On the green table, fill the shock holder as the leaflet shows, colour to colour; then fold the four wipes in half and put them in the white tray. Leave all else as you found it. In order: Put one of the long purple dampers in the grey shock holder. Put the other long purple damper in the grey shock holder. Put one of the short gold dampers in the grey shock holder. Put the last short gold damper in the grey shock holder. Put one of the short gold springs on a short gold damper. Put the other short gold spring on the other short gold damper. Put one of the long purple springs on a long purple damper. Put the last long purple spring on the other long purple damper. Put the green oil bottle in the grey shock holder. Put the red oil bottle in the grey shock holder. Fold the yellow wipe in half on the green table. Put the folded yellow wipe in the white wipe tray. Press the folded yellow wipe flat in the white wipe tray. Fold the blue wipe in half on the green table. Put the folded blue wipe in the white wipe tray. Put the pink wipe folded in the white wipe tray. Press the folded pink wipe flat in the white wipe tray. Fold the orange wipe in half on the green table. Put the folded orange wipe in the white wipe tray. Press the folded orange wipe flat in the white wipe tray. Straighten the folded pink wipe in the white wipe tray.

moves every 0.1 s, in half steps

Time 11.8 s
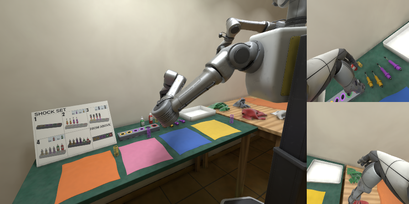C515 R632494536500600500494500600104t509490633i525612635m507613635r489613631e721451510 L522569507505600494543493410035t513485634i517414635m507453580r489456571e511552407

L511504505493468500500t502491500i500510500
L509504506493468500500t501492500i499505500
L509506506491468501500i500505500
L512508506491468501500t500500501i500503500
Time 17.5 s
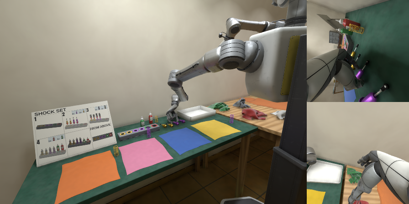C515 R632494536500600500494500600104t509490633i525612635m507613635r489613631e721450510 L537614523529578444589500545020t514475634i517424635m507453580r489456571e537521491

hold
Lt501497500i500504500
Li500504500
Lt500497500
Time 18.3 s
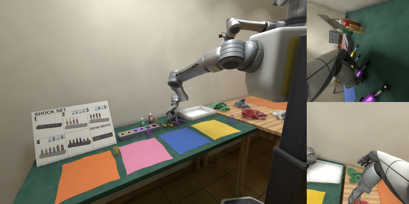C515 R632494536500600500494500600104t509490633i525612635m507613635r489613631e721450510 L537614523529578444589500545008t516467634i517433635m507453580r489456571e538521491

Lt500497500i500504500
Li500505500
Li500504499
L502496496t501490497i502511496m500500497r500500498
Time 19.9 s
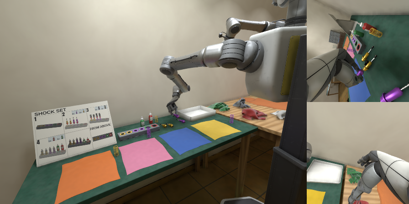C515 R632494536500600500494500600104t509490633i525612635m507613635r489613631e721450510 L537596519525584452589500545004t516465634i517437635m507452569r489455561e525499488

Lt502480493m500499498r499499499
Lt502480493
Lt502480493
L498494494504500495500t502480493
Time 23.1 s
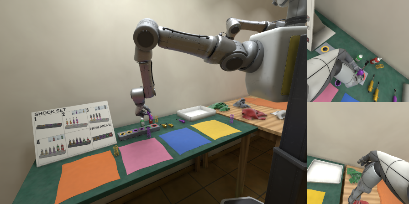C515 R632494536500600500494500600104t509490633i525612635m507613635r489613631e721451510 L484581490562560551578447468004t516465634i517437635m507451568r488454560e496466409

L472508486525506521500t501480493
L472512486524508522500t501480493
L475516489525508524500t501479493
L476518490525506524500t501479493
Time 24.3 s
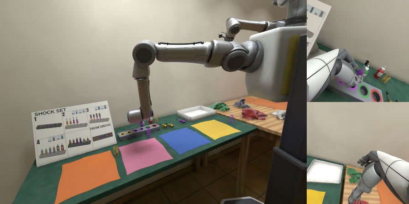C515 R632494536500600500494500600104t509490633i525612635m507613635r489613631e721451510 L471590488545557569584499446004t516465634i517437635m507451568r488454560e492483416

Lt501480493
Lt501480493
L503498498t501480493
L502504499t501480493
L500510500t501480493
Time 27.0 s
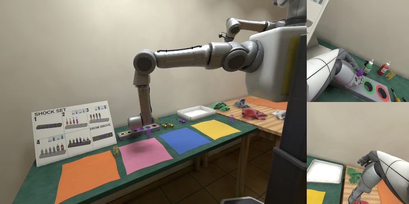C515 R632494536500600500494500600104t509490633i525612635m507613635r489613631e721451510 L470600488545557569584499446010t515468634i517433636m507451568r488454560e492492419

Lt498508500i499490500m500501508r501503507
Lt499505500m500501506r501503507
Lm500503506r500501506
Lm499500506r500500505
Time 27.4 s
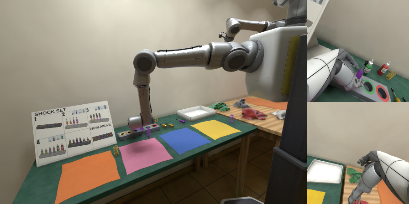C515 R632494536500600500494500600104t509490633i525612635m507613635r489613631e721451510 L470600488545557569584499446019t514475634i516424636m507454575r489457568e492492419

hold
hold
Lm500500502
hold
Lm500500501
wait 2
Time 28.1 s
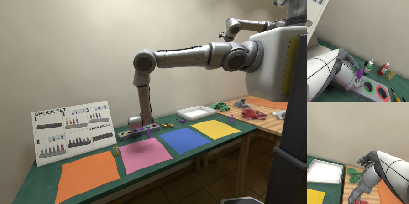C515 R632494536500600500494500600104t509490633i525612635m507613635r489613631e721451510 L470600488545557569584499446020t514475634i516424636m507453580r489457571e492492419

L496488488
L490476480
L488460477
L488446474
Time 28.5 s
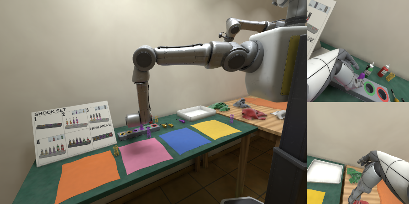C515 R632494536500600500494500600104t509490633i525612635m507613635r489613631e721451510 L468594484545557569584499446020t514475634i516424636m507453580r489457571e492488417

L492430479
L498420487498500497500
L505436494489496488500
L513462498481492481500
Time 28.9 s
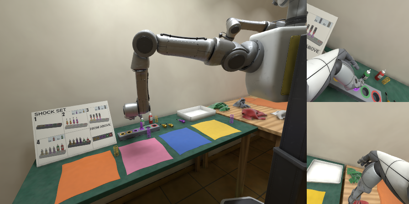C515 R632494536500600500494500600104t509490633i525612635m507613635r489613631e721451510 L468581482546559567585491449020t514475634i516424636m507453580r489457571e494474411

L519474499477492479500
L522476499476492478500
L526476501476490478500
L529478506476490478500
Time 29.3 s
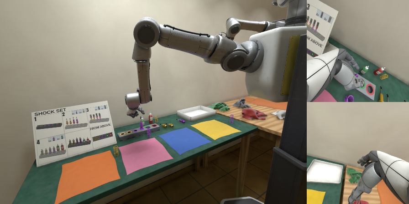C515 R632494536500600500494500600104t509490633i525612635m507613635r489613631e721451510 L473576482551562560585468459020t514475634i516424636m507453580r489457571e496464407

L533482508476492478500
L533486511476494478500
L535490514475494479500
L539494519473494480500
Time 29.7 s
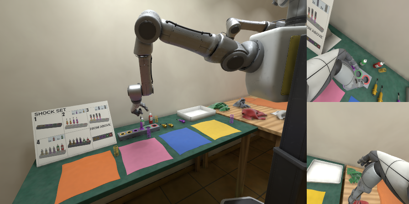C515 R632494536500600500494500600104t509490633i525612635m507613635r489613631e721451510 L480574485559563551581448472020t514475634i516424636m507453580r489457571e498459404

L544500523471496481500
L552502527471498481500
L560504531473500483500
L562508534469502485500
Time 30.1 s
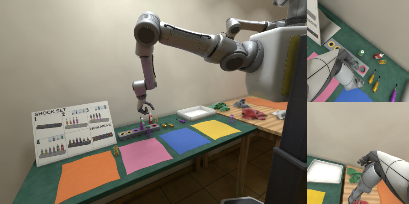C515 R632494536500600500494500600104t509490633i525612635m507613635r489613631e721451510 L491575490566565538573433487020t514475634i516424636m507453580r489457571e497461407

L566510536469504488500
L567512538470506490500
L570512538469506491500
L569512541468508494500
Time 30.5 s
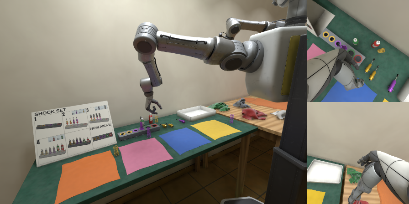C515 R632494536500600500494500600104t509490633i525612635m507613635r489613631e721451510 L506578498572566520567426501020t514475634i516424636m507453580r489457571e495469416

L568514539467510499500
L567516538467512502500
L566514536468512504500e505546588
L565514534469512505500e510544589
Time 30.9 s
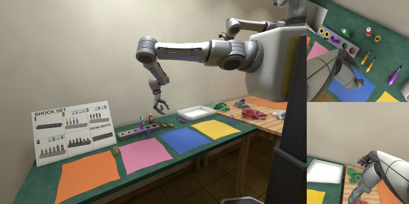C515 R632494536500600500494500600104t509490633i525612635m507613635r489613631e721451510 L520582506572570497569429513020t514475634i516424636m507453580r489457571e494479431

L560514535470512510500
L558514532471510511500
L556514529471510514500
L553516528472510516500
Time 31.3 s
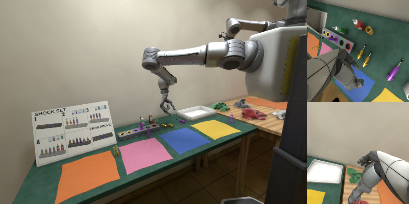C515 R632494536500600500494500600104t509490633i525612635m507613635r489613631e721451510 L532586512564573475577440523020t514475634i516424636m507453580r489457571e499488451

L550516531473508517500
L547518530473506520500
L544520533474504522500
L542520534476504525500
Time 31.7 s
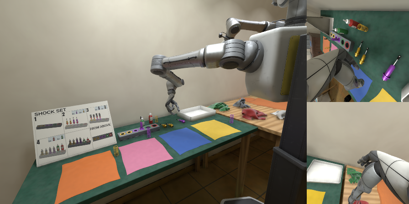C515 R632494536500600500494500600104t509490633i525612635m507613635r489613631e721450510 L541591519551575458586458530020t514475634i516424636m507453580r489457571e510497470

L539522533479502525500
L538524534480498527500
L535526534481494529500e589540581
L533524535484492529500e595530576
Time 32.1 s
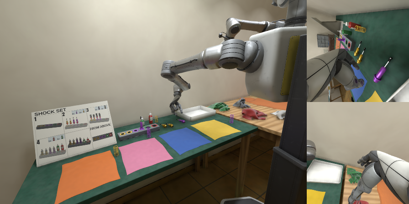C515 R632494536500600500494500600104t509490633i525612635m507613635r489613631e721450510 L548596526537576447591481537020t514475634i516424636m507453580r489457571e526505487

L532520531486490528500e600522568
L530518528489488525500e598524560
L518530521494490519500e585532542
L507544512497496510500e569550526
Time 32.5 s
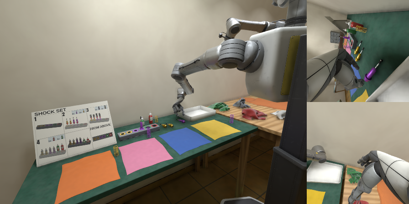C515 R633494536500600500494500600104t509490633i525612635m507613635r489613631e721450510 L552603532529577444589499545020t514475634i516424636m507453580r489457571e545510499

L502546506e553550511
L500538500501500502500
L500520497
hold
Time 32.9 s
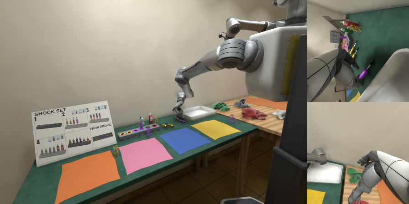C515 R632494536500600500494500600104t509490633i525612635m507613635r489613631e721450510 L552610533529578444589500545020t514475634i516424636m507453580r489457571e552518500

hold
hold
L500504497
L499510498
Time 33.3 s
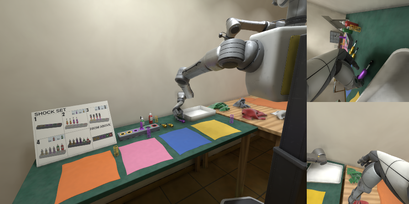C515 R632494536500600500494500600104t509490633i525612635m507613635r489613631e721450510 L552611533529578444589500545020t514475634i516424636m507453580r489457571e552518500

L500514497
L500512497
L500510497
L500506497
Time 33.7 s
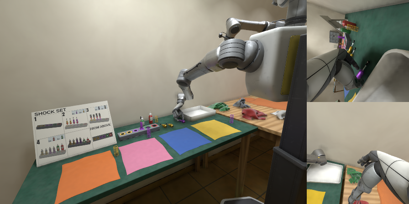C515 R632494536500600500494500600104t509490633i525612635m507613635r489613631e721450510 L552614533529578444589500545020t514475634i516424636m507453580r489457571e555521500

L502502496
hold
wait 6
Lt500497500i500505500
Lt501495500i500506500
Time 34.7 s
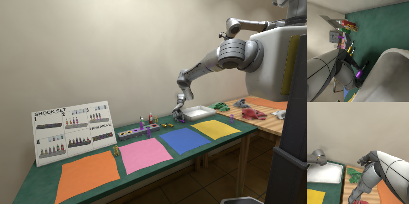C515 R632494536500600500494500600104t509490633i525612635m507613635r489613631e721450510 L552614533529578444589500545019t515474634i516424636m507453580r489457571e555522500

Li500507499
Lt500496500i500507499
Lt500497500i500506500
Lt500497500
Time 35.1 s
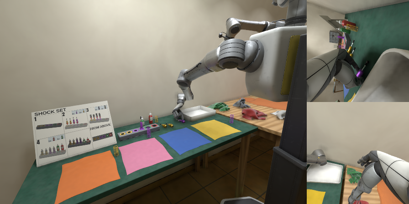C515 R632494536500600500494500600104t509490633i525612635m507613635r489613631e721450510 L552614533529578444589500545010t515469634i516433635m507453580r489457571e555522500

Lt501496500i501504500
Lt501496500i501506500
Lt500496500i500502500
Lt500494498i501508497m500500499
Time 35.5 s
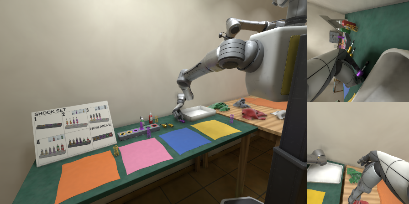C515 R632494536500600500494500600104t509490633i525612635m507613635r489613631e721450510 L552614533529578444589500545006t516467635i517435636m506453580r489457571e555522500

Lt501486495i502515494m500500497r500500497
Lt502479492i504521491
Lt502479493m500500496r500500497
Lt502479493m500500497r500500497
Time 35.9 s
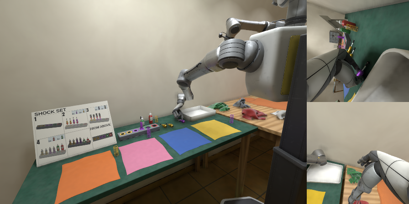C515 R632494536500600500494500600104t509490633i525612635m507613635r489613631e721450510 L552614533529578444589500545004t516465634i518438635m507453577r489457568e555522500

Lt502479493m500500497r500500497
Lt502479493m500500497r500500497
Lt502479493m500500497r500499497
Lt502479493m500500497r500499497
Lt502479493m500500497r500499497
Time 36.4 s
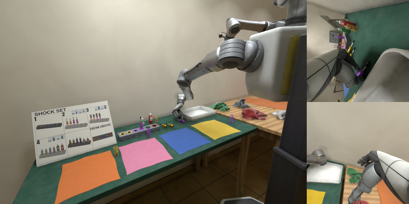C515 R632494536500600500494500600104t509490633i525612635m507613635r489613631e721450510 L552614533529578444589500545004t516465634i519438635m507453572r489456563e555522500

Lt503479493m500500497
Lt503479493m500500497r500499498
Lt503479493m500499498
hold
L501490494
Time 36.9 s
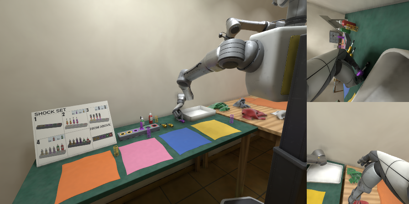C515 R632494536500600500494500600104t509490633i525612635m507613635r489613631e721450510 L552614533529578444589500545004t516465634i519438635m507452569r489454561e555522500

L501480494
L501466494
L502454493501500502500
L502440486505500504500
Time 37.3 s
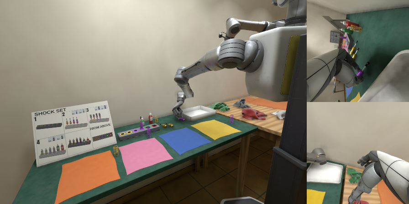C515 R632494536500600500494500600104t509490633i525612635m507613635r489613631e721450510 L552608533528578444589500545004t516465634i519438635m507452568r489454561e550516500

L501430474512500506500e439422488
L495438469516500498500e431426476
L485458469514502485500
L476474470513504473500
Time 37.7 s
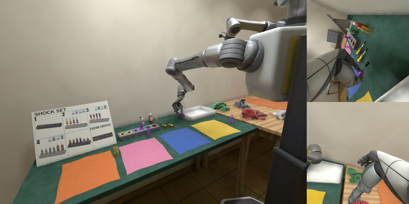C515 R633494536500600500494500600104t509490633i525612635m507613635r489613631e721450510 L550597527529583453590493544004t516465634i519438635m507452568r489454561e534500494

L472480471515504469500
L472482471518500470500
L470480470519498471500
L469480468520498473500
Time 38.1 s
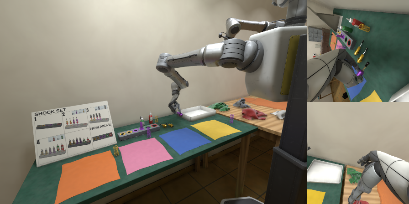C515 R632494536500600500494500600104t509490633i525612635m507613635r489613631e721450510 L544593522547580463586468540004t516465634i519438635m507452568r489454561e517494480

L468480466521496475500
L466480468522496476500
L465482466522494476500
L464484467523492478500
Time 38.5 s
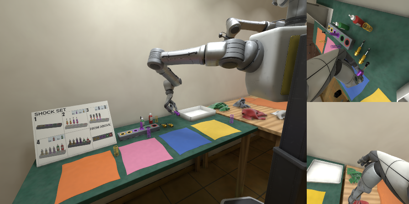C515 R632494536500600500494500600104t509490633i525612635m507613635r489613631e721450510 L537589516562575477577447535004t516465634i519438635m507452568r489454561e505488463

L461484464527492480500
L458482463529492482500t505479493i501519493m500499499r500499500
L457482462528490484500t505479493
L453484460529490489500t505479493i502518493
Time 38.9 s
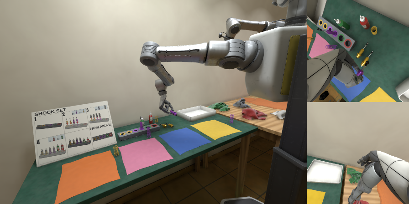C515 R632494536500600500494500600104t509490633i525612635m507613635r489613631e721450510 L528586509573568497566430527004t516465634i517437635m507451568r489454561e497482443

L449484458530490490500t505480493
L447484457531490492500t505480493
L443484455532488496500t505480493
L439482453530488500500t505480493
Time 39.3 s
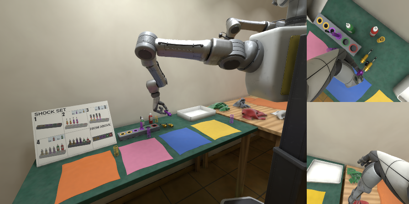C515 R632494536500600500494500600104t509490633i525612635m507613635r489613631e721451510 L516583501576562518560422514004t516465634i517437635m507451567r489454561e494474425

L436482453530488503500t505480493
L435484451532490506500
L435486451530492510500
L436486453529492513500
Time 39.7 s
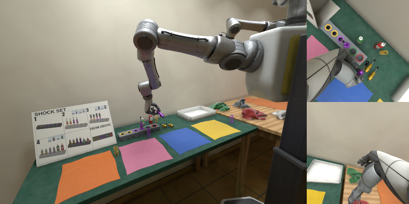C515 R632494536500600500494500600104t509490633i525612635m507613635r489613631e721451510 L501579492572559538563423500004t516465634i517437635m507451567r489454561e496465411

L438488456529494516500
L439492458527496520500
L443494462525496521500
L450496469523498521500
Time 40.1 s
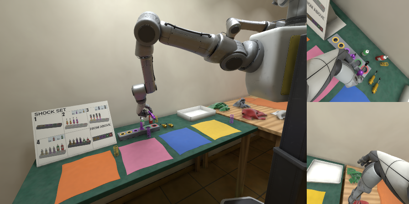C515 R632494536500600500494500600104t509490633i525612635m507613635r489613631e721451510 L487578484562558552573433487004t516465634i517437635m507451567r489454561e497461405

L457500475519500519500e500498507
L460502482516500518500e498502514
L458506483515500521500
L452506485518502524500
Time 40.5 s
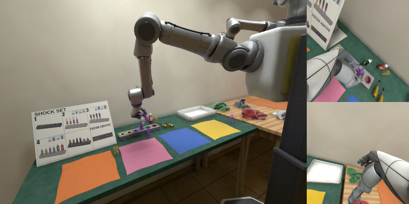C515 R632494536500600500494500600104t509490633i525612635m507613635r489613631e721451510 L477579480554560560582447479004t516465634i517437635m507451567r489454561e497461406

L453510487520502527500
L460512489520504527500
L465514496520504527500
L473520500520504527500
